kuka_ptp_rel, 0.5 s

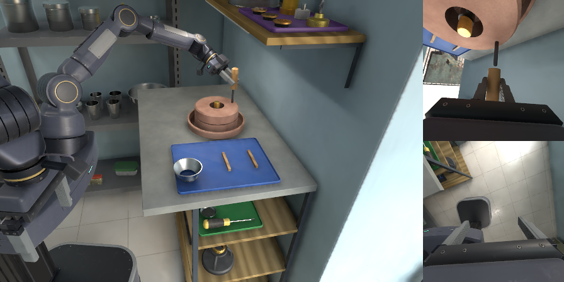R joints 84 -26 57 120 4 64 -30, 291 -308 231, 0 0 -100, 0 -100 0, 110. L joints 49 44 17 57 37 54 86, 635 502 194, 74 -42 -52, 50 87 0, 26. Torso joints 542. Camera 585 -634 653, -2 83 -56, 100 5 3

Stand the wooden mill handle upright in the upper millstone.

L: PTP_REL {A1 0.89, A2 2.04, A3 0.49, A4 0.96, A5 0.75, A6 -1.72, A7 -2.81}
L: GRIP(20.3)
